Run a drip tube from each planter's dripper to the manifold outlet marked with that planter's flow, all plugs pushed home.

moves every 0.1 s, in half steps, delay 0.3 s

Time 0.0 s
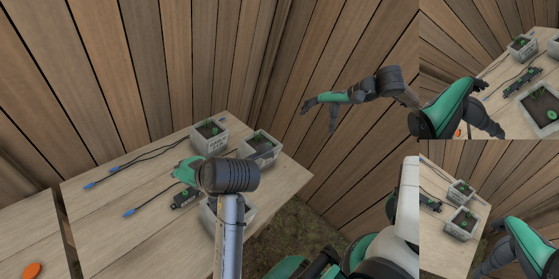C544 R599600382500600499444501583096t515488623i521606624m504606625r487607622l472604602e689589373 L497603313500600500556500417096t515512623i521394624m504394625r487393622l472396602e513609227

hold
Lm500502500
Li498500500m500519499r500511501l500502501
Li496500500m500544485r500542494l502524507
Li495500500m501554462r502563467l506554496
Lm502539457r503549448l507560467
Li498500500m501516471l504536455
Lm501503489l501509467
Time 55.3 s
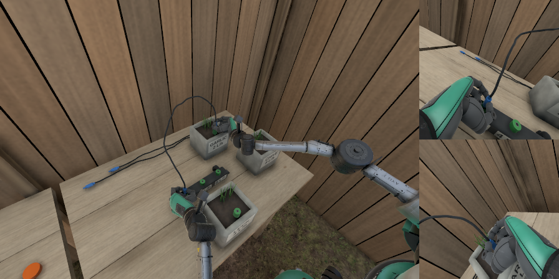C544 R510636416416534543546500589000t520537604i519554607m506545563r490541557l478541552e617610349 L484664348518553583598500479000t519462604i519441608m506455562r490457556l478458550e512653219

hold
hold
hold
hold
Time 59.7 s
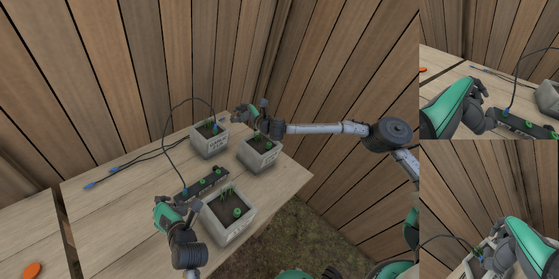C544 R530615410421553529528490595015t518526606i518568607m506544574r490541566l479539559e643591358 L476635324518570570595507468014t517474606i517432608m506456574r490461565l478461558e507632201

R534472512501478469500 L470422493475512516500
R538478514502478471500 L468436492476512514500
R541480513502478471500 L465446490478512515500
R542482514503478470500 L463456489477512517500
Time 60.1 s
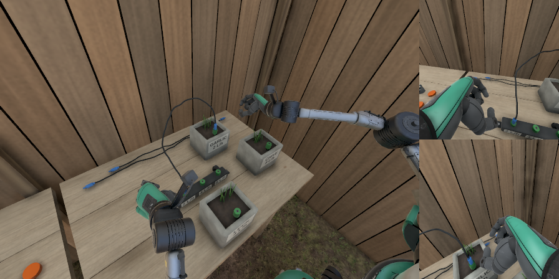C544 R537610412429568519512486598015t518526606i518568607m506544574r490541566l479539559e650587357 L470619322516581556591511459014t517474606i517432608m506456574r490460566l479461560e503628214

R542484514501478469500 L463464489475512516500
R545486513500478470500 L463470489475512516500
R545488513502476471500 L463476489478512515500
R545490513503476470500 L463482489478512515500
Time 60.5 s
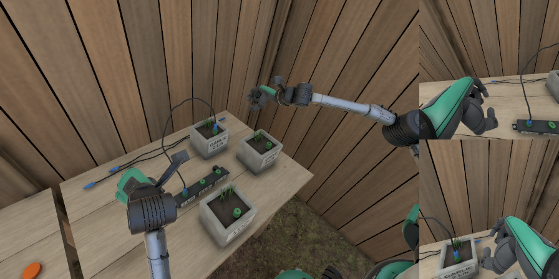C544 R546607415443582509492484598015t518526606i518568607m506544574r490541566l479539559e655585357 L462609319510591539585513449014t517474606i517432608m506456574r490460566l479461560e502621224

R545490513503478470500 L461486488475512516500
R545492513502478471500 L461490488475512516500
R545494513500478470500 L461494488478512515500
R547494514501478469500 L461494488478512515500
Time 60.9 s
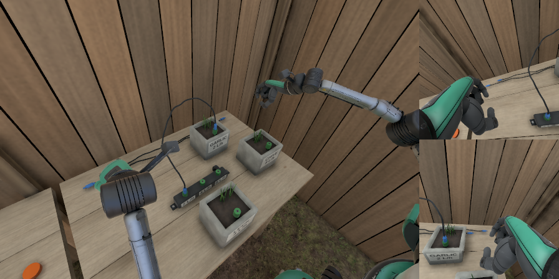C544 R557605417461592501472487595015t518526606i518568607m506544574r490541566l479539559e657584357 L453605316502598522578512438014t517474606i517432608m506456574r490460566l479461560e502614231

R545494513503478470500 L459494487477512517500
R545494513502478471500 L461496488477512517500
R547494514502478471500 L463496489478512515500
R543496512502480471500 L463496489479512513500
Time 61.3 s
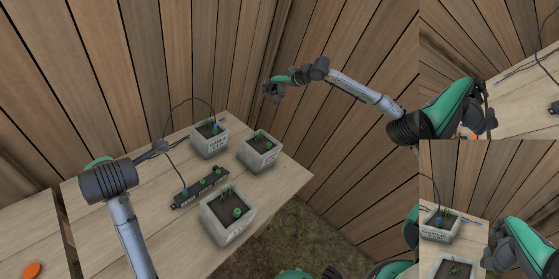C544 R569604420485599497453495588015t518526606i518568607m506544574r490541566l479539559e656584357 L443604312490600503569509429014t517474606i517432608m506456574r490460566l479461560e503608237

R538496510502482476500 L469496490482510513500
R528496506501488482500 L477498492485506510500
R519498506501492489500 L485498494492504507500
R510498503501496494500 L492498498495502504500
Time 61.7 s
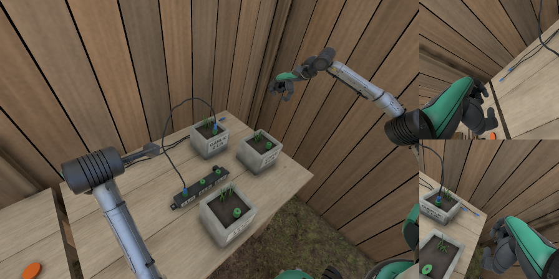C544 R579603423504600497440505580015t518526606i518568607m506544574r490541566l479539559e654583356 L435603309481598489563504422014t517474606i517432608m506456574r490460566l479461560e505602242

hold
hold
R500500500
hold
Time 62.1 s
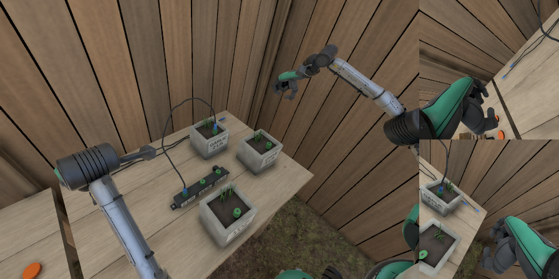C544 R580603424508600498439507579015t518526606i518568607m506544574r490541566l479539559e653582356 L433603309478597486562503421014t517474606i517432608m506456574r490460566l479461560e506601244

hold
B501500500
B504501500
B508502500
B513503500
B517504500
B521505500
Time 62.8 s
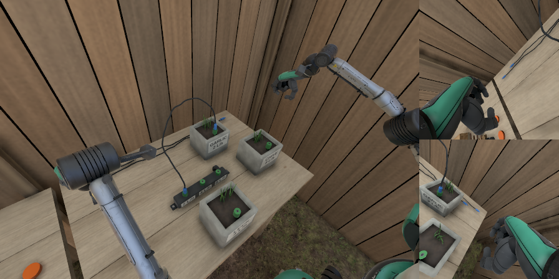C544 R580602424508600498439507579015t518526606i518568607m506544574r490541566l479539559e651582357 L433602309478597486562503421014t517474606i517432608m506456574r490460566l479461560e505601245

B524506500
B527506500
B530507500
B532507500
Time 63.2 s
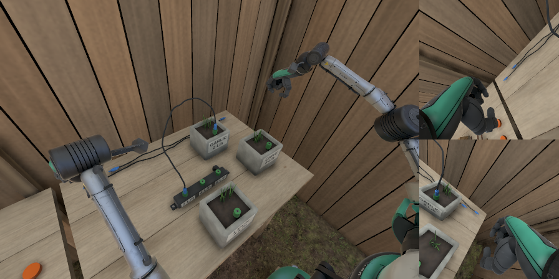C544 R573603429508600498439507579015t518526606i518568607m506544574r490541566l479539559e644582363 L426602315478597486562503421014t517474606i517432608m506456574r490460566l479461560e498601250

B534508499
B536508499
B536508500
B536508500
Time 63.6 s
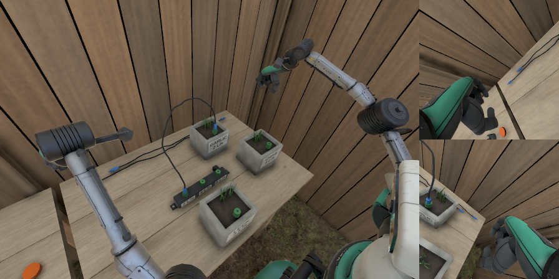C544 R563603438508600498439507579015t518526606i518568607m506544574r490541566l479539559e633582372 L416603323478597486562503421014t517474606i517432608m506456574r490460566l479461560e487601260

B536508500
B535508500
B533508500
B531508500
